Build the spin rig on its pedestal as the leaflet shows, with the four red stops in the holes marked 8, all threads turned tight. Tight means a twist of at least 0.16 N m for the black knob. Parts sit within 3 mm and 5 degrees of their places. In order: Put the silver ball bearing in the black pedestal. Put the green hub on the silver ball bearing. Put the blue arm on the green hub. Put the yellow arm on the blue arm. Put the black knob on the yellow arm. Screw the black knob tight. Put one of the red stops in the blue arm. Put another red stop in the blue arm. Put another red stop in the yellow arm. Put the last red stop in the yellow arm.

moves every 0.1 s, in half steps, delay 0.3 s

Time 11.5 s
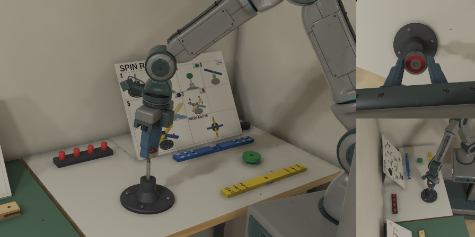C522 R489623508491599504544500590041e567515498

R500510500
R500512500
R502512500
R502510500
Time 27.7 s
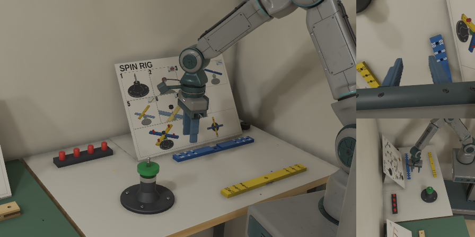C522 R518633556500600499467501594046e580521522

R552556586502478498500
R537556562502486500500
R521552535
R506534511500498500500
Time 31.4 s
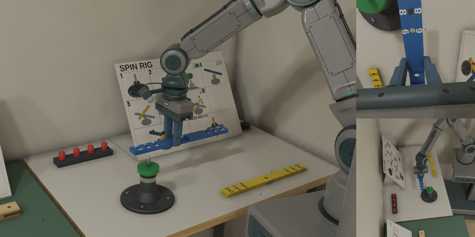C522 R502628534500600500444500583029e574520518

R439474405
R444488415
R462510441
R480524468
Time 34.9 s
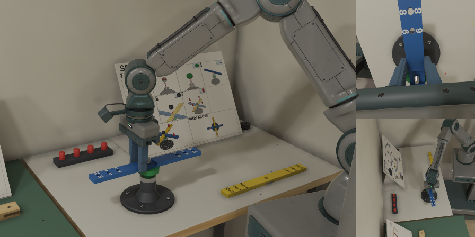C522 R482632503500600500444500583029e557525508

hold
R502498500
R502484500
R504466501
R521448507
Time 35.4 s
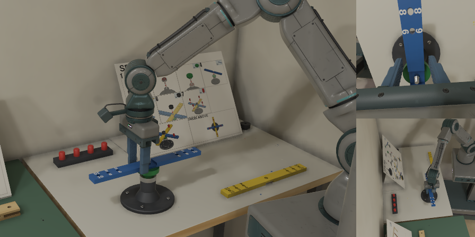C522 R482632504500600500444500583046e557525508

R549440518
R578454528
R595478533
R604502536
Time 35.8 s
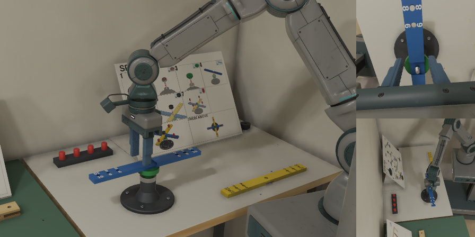C522 R485624504500600500443500583046e560522507

R604512538
R604518536
R604520536
R604520536
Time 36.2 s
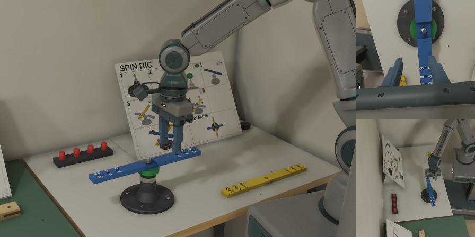C522 R504620511499600500443500582046e576513504

R604518536
R604518536
R602520536
R602524536
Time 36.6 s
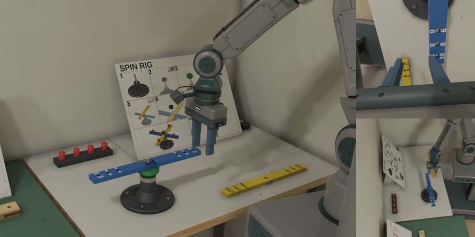C522 R525624519499600500443500582046e588508500

R602528536
R595538533
R589552532
R572570526500500498500
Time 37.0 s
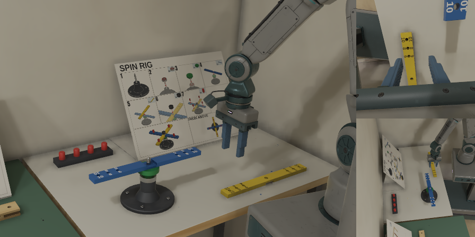C522 R546629526499600500443500582046e596505495

R553582519
R530578510
R513560504
R502534502
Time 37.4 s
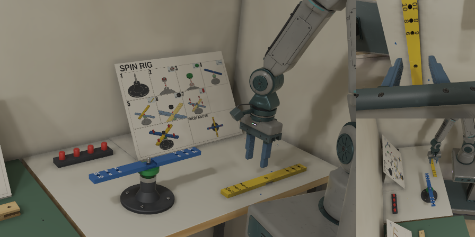C522 R562640532499600500443500582046e599506501

R500514500
hold
hold
R498506500
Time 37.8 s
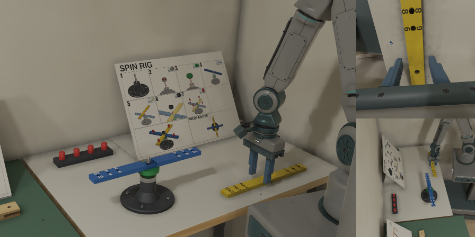C522 R565651533500600500443500582046e595511513

R498516498
R498520500500502500500
R500518500
R500510500
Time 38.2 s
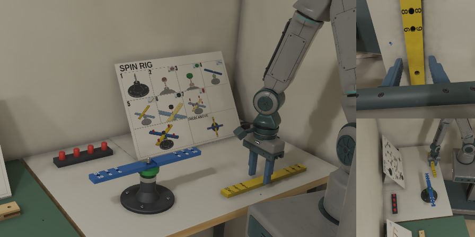C522 R565652533500600500443500582046e594512513

hold
hold
R500500500500500500460
R500500500500500500460
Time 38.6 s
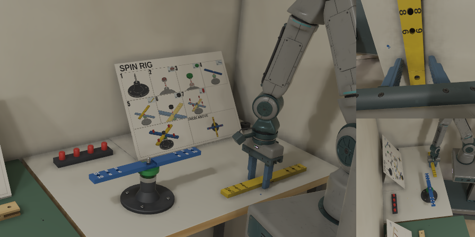C522 R564655533500600500444500583046e591514516

R500500500500500500470
hold
R500498500
R500480500
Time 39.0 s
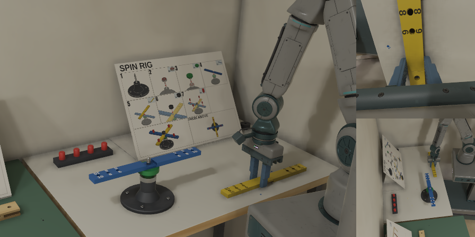C522 R564655533500600500444500583029e590514516

R500456500500504500500
R496426499500514500500
R489408495500524500500
R479406495500532500500
R473416494500536500500
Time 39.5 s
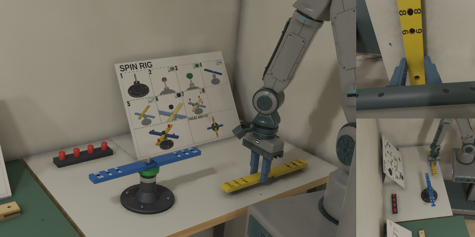C522 R564650533500600500446500584029e594511513

R465430493498538500500
R458438490500538500500
R448448487500538500500
R440456486500536500500
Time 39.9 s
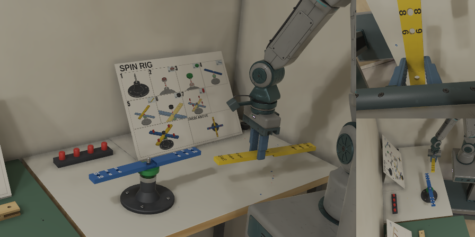C522 R560632532500600500466500594029e600504495

R434468487500536500500
R431478485500538500500
R427486484500538502500
R425492484500538502500
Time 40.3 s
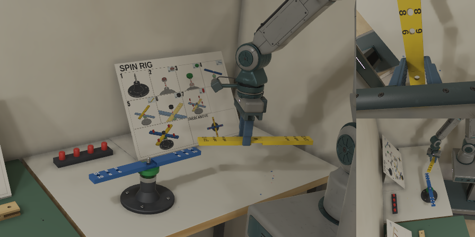C522 R549621529500600500492500600029e600503487

R425494484500536502500
R427494482500536500500
R427494482500538500500
R425494484500538500500
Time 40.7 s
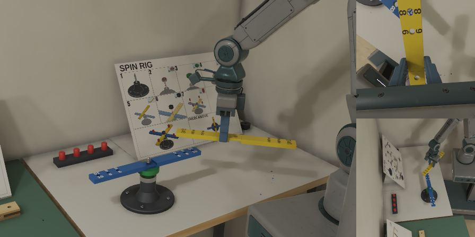C522 R534619526500600500519500598029e596504491

R425494484500538502500
R427494484500538502500
R427494482500538502500
R425496482500538500500
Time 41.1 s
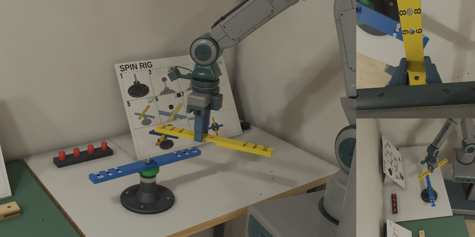C522 R519618522501600500544500590029e588507497

R423496482500536500500
R421498483500536502500
R412506480500534502500
R410516478500530500500
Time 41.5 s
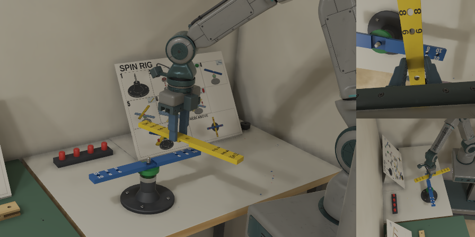C522 R504617519500600500566500575029e579510501

R431526483500520500500
R465530493500510502500
R490520497
R498508498
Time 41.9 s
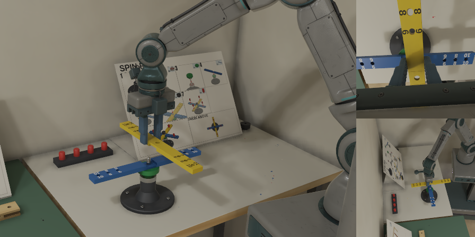C522 R487619514501600500581499558029e566517503

hold
hold
hold
hold
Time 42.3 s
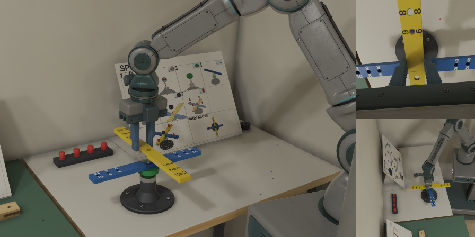C522 R484623514500600500583500556029e561520504

hold
R500502502
R500506502
R500510502
R502512500
R502512500
R500512500
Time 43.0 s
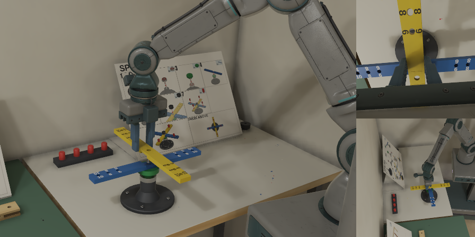C522 R484623514500600500583500556029e561520504

R500510502
R500510500
R500510500
R500512500
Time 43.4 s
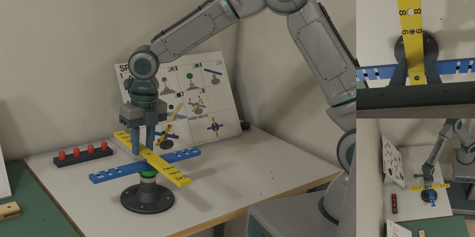C522 R484626514500600500583500556029e560521504

R500512502
R502512500
R502512500
R500512500
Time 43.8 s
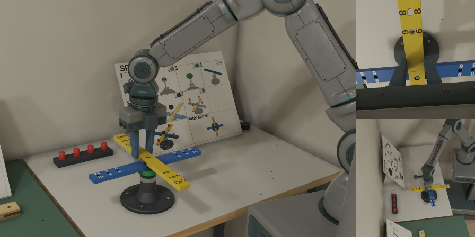C522 R484628514500600500583500556029e559522505

R500510500
R500510500
hold
R500500500500500500500
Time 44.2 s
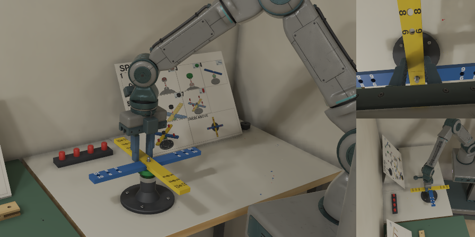C522 R484631514500600500583500556029e558523505

hold
hold
hold
hold
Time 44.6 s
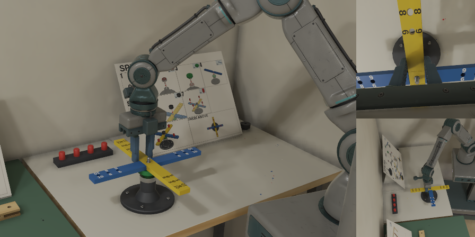C522 R484632514500600499583500556029e557523506

hold
R500500500500500500517
hold
hold
hold
